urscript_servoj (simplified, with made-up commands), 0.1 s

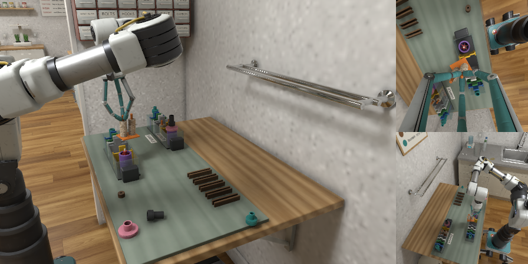R joints 115 22 -90 114 -78 88 139, 389 43 984, 11 2 -99, -68 73 -6, 4, tips 0 -8 199, 7 4 200, -8 4 199. Torso joints 270. Base. Camera 186 -972 1332, 41 83 -38, 90 -44 0
servoj([2.0003, 0.3794, -1.5678, 1.9915, -1.3624, 1.5434, 2.4276])
rq_move(249)
set_thumb([0.000, -0.008, 0.199])
set_index([0.007, 0.004, 0.200])
set_middle([-0.008, 0.004, 0.199])
set_torso([0.270])
set_base([0.000, 0.000, 0.0000])

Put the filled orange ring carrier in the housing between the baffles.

servoj([2.0360, 0.3338, -1.5651, 2.0203, -1.3366, 1.5416, 2.6479])
rq_move(255)
set_thumb([0.000, 0.001, 0.196])
set_index([-0.006, -0.004, 0.195])
set_middle([0.004, -0.002, 0.194])
set_base([0.000, 0.000, 0.0002])
